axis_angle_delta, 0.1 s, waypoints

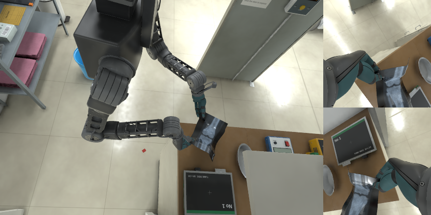R 426 -240 981, 74 45 -49, -17 -58 -79, 0, tips 16 40 123, 19 51 125, 4 48 125, -12 46 121. L 471 -80 983, 38 -78 -50, -16 -59 79, 0, tips 16 -40 124, 23 -50 126, 3 -50 125, -12 -46 121. Base. Camera 190 -544 1910, 5 43 -90, 97 20 15

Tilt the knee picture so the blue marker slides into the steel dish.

right position: 0.1 0.0 0.1; rotation: 0.30 -0.95 -0.05 0.1; gripper: 0.0; thumb: 0.0 2.5 -1.2; index: 0.0 -1.7 -0.8; middle: 0.1 -0.6 -0.5; ring: 0.0 -0.1 0.0
left position: 0.1 0.0 0.1; thumb: 0.2 -2.6 -1.3; index: -0.4 1.7 -0.8; middle: 0.1 0.6 -0.4; ring: 0.0 0.2 -0.2
base: 0.0 -0.1 0.0
